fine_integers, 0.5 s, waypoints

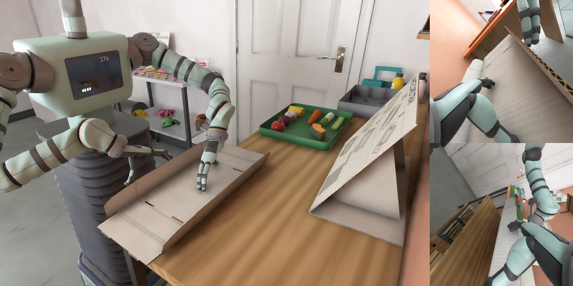R 396 -75 887, 42 0 -91, 27 95 12, 81, tips 13 -31 89, 19 110 90, 9 109 92. L 516 42 857, 1 -1 -100, -33 94 -2, 81, tips 12 32 88, 17 -111 90, 3 -113 89. Base. Camera 951 -472 1315, -55 70 -45, 80 60 -4
39599,-7530,88666,4124,26833,896,8060,1297,-3088,8899,1883,11027,8967,853,10868,9157,51568,4233,85653,-5314,30874,-223,8060,1231,3161,8845,1744,-11056,9005,283,-11296,8931,0,0,0

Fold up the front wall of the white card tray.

42723,-7551,86533,4691,28930,538,8060,1382,-3164,8905,1778,10959,9042,-347,11490,8769,51538,4392,84362,-5271,30993,-7,8060,1274,3060,9014,1840,-10964,9094,478,-10490,9539,-3,56,9
